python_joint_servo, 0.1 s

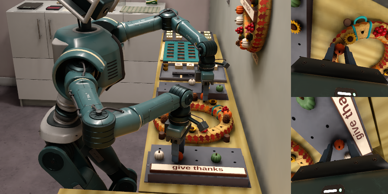R joints 79 71 -82 121 -94 90 -111, 377 -300 55, 0 0 -100, -33 -94 0, 46. L joints 101 31 -106 94 -81 79 -115, 485 128 70, 0 0 -100, 10 -100 0, 31. Torso joints 358. Base. Camera 359 -1385 769, -7 90 -43, 100 8 0
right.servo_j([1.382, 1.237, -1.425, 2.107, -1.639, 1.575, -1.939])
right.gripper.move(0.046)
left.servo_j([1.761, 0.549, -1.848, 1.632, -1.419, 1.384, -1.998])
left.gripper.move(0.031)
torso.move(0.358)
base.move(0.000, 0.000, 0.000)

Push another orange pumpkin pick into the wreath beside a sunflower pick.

right.servo_j([1.374, 1.234, -1.429, 2.101, -1.648, 1.565, -1.942])
left.servo_j([1.730, 0.545, -1.863, 1.630, -1.446, 1.355, -1.994])
left.gripper.move(0.000)
